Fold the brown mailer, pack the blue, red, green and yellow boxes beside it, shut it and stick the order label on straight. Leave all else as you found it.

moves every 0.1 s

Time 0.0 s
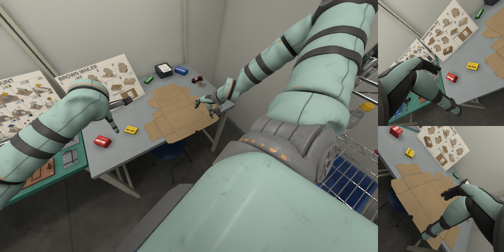C554 R519623365500600500427500568081t513490603i518589604m503590605e576519335 L429596325500600500573500432081t513510603i518411604m503411605e404568248 E453553

R500498498 L500498498
E490494
E465479
E432460
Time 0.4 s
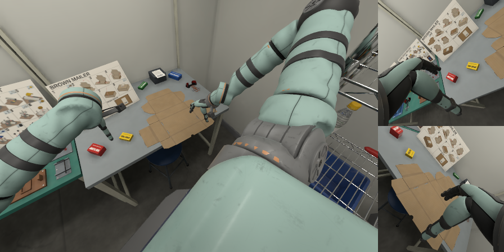C551 R508624365500600499422500562081t513490603i518589604m503590605e567520340 L422597318500600500578500438081t513510603i518411604m503411605e403568240 E449550

E404443
R501498499 E389434
E393436
E414449
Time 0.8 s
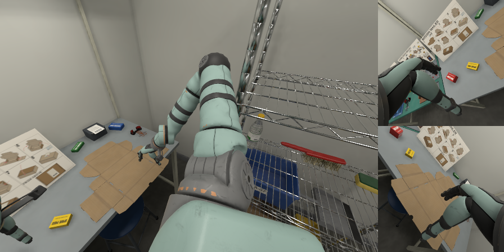C535 R448630352500600499402500521081t513490603i518589604m503590605e512526355 L391603272500600500598500479081t513510603i518411604m503411605e409574193 E422534

E448469
hold
L501499499
hold
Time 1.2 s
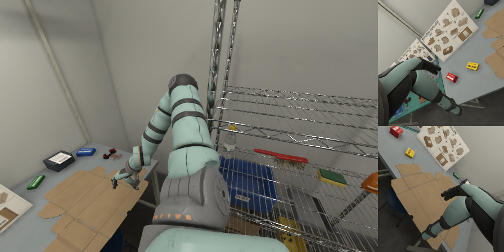C531 R432632344500600500400500508081t513490603i518589604m503590605e496528355 L386604257500600500600500492081t513510603i518411604m503411605e415576181 E415530

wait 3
E503500
E518503
E546507
E580513
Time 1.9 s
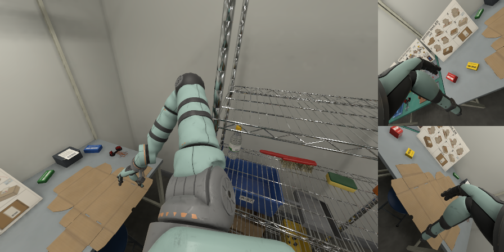C531 R441632348500600500401500515081t513490603i518589604m503590605e505527355 L389604265500600500599500485081t513510603i518411604m503411605e412576187 E419531

E610518
E632521
E641522
E638522
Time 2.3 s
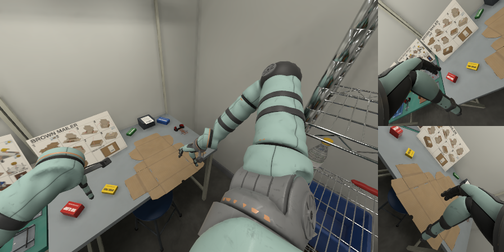C536 R510630362500600499423500563081t513490603i518589604m503590605e569525336 L423602317500600500577500437081t513510603i518411604m503411605e404574238 E450535

E621519
E594515
E559509
hold
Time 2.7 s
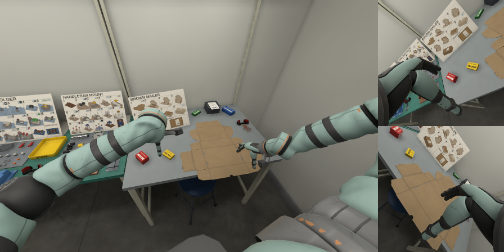C540 R565628346500600500456500590081t513490603i518589604m503590605e608524298 L467601341500600500544500410081t513510603i518411604m503411605e417572278 E474539

hold
hold
hold
hold
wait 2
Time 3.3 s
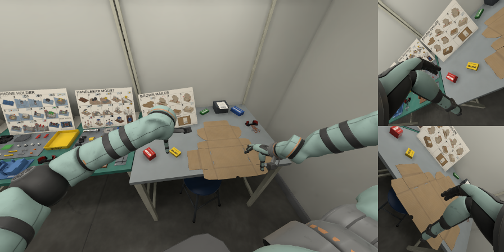C541 R573628342500600500462500593081t513490603i518589604m503590605e612524291 L475600343500600500538500407081t513510603i518411604m503411605e420572284 E478540

B507501500
B521503500
L497500502 B534505500
B543506500
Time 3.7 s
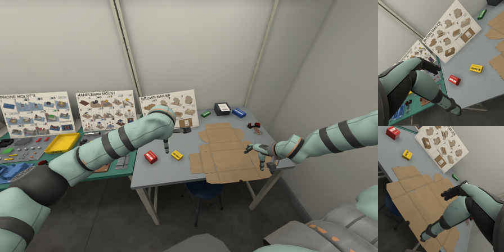C540 R572627343499600500462499593081t513490603i518589604m503590605e610524295 L474600344499600501538501407081t513510603i518411604m503411605e418572287 E478540

B546506500
B541505499
B530504499
B514502500
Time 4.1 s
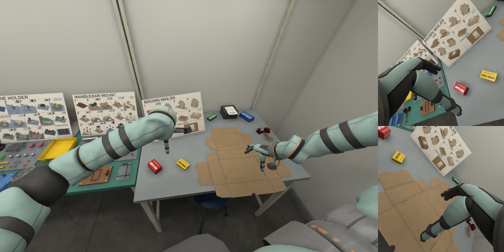C542 R574629340500600498462502593081t513490603i518589604m503590605e615523286 L476601341501600499538499407081t513510603i518411604m503411605e423572278 E478540

hold
hold
hold
hold
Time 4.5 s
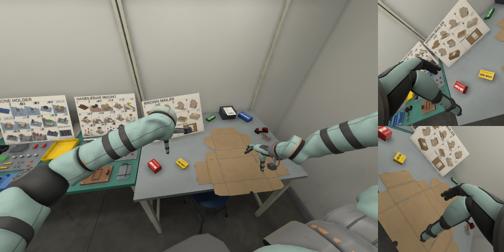C541 R572628343499600500462499593081t513490603i518589604m503590605e611524293 L474600344500600500538501407081t513510603i518411604m503411605e419572286 E478540

hold
hold
hold
hold
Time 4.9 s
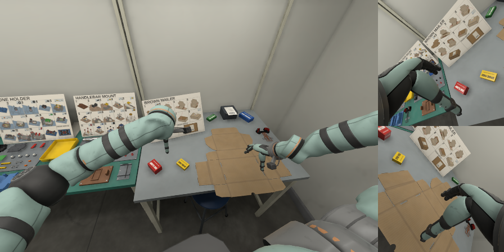C541 R573628341500600499462501593081t513490603i518589604m503590605e612523290 L475601343500600499538499408081t513510603i518411604m503411605e421572282 E478540

hold
hold
R500495504502500500500
R499490519507500500500
